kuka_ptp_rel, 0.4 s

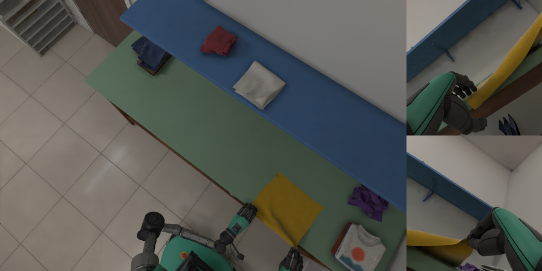R joints -12 13 -3 114 11 30 0, 510 -203 61, 98 14 -15, 15 2 99, 0, tips 13 42 124, 20 48 125, 4 48 125, -13 47 121, -28 49 109. L joints 44 35 -78 110 -54 -68 97, 538 25 -17, 78 -7 -62, -61 6 -79, 57, tips 15 -11 125, 21 -83 125, 4 -83 125, -13 -83 121, -28 -85 109. Torso joints 167. Base. Camera 439 242 1219, 21 17 -96, 61 -80 0

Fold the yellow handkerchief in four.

L: PTP_REL {A1 0.41, A2 -0.38, A3 0.45, A4 -1.06, A5 0.40, A6 0.82, A7 0.17}
L: GRIP(55.8)
